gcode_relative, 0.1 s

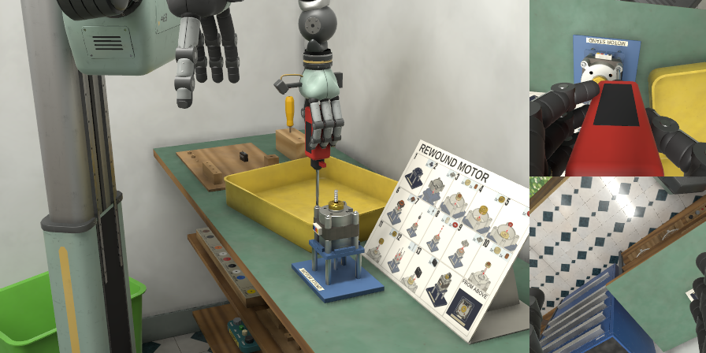R 362 -561 1349, 0 0 -100, 0 100 0, 126, tips 0 -75 145, 23 74 147, 0 74 147, -23 74 147. L 435 -8 1121, 0 -1 -100, -54 84 0, 35, tips 0 26 144, 23 -24 146, 0 -27 146, -23 -23 146. Base. Camera 628 -1426 1528, -20 92 -32, 98 20 -3

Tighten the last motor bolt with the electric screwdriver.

T2 G91 G1 X0.0 Y0.0 Z0.0 A0.0 B0.0 C0.0 S20.7
